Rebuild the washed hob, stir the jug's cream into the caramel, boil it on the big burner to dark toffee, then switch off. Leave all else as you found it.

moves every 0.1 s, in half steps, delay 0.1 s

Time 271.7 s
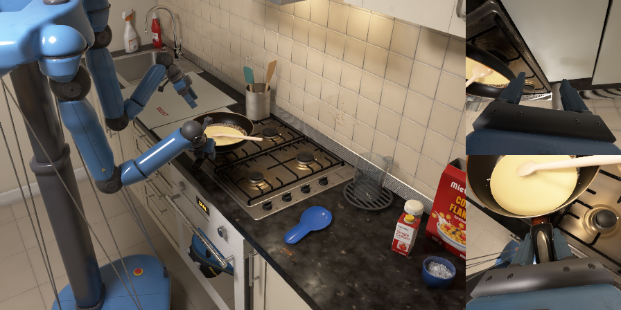C533 R473734621516580557596500474039e394716560 L455722711550587502497500600070e377717666

R505512522511498497500
R501512510511498497500
R499512502
R497510501512500496500
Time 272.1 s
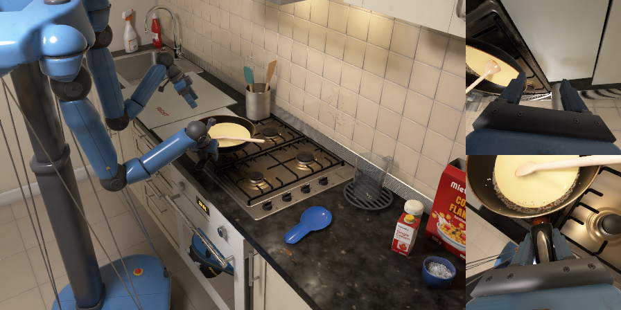C533 R475738625514582556597501474039e396715561 L455723711550587502497500600070e377717666

R497506501509500496500
R497504498506500499500
R497500498503500499500
R497498498
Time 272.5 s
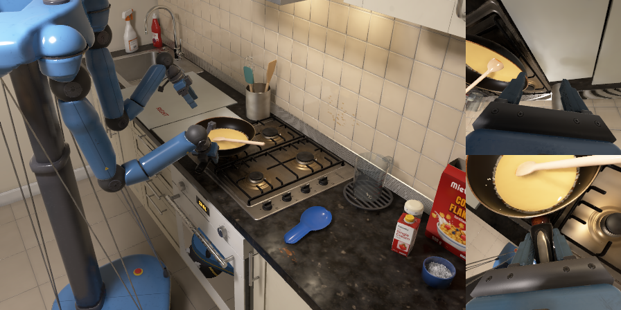C533 R475742626515581557597500474039e395716561 L455722711550587502497500600070e377717666

hold
hold
R498504499489500503517
hold
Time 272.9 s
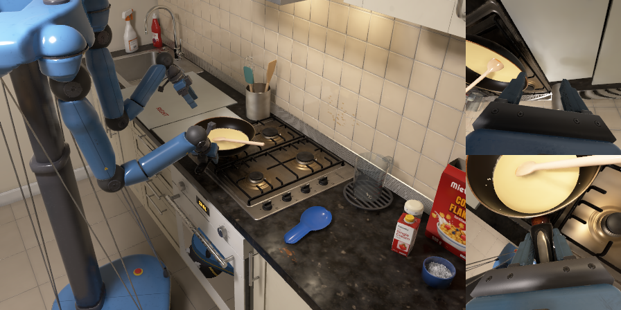C533 R475742626515581557597500474039e395716561 L455722711550587502497500600070e377717666

hold
hold
hold
R500500500
